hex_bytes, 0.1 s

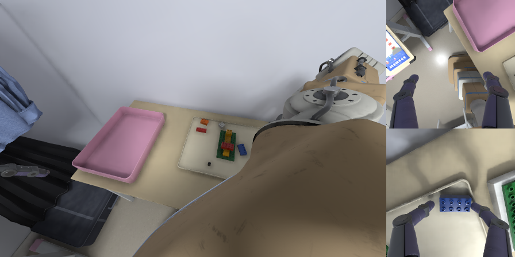R 498 619 461, 1 100 -1, 77 -1 -63, 73, tips 0 -41 146, 0 49 146. L -409 300 56, 0 100 0, 71 0 71, 126, tips 0 75 146, 0 -74 147. Base. Head -45 51. Camera 1389, 0 78 63, 100 0 0

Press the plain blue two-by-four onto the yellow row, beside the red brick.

8008008008008008008F080082C800800800800800800800800800800000800800800800800800800800800800800
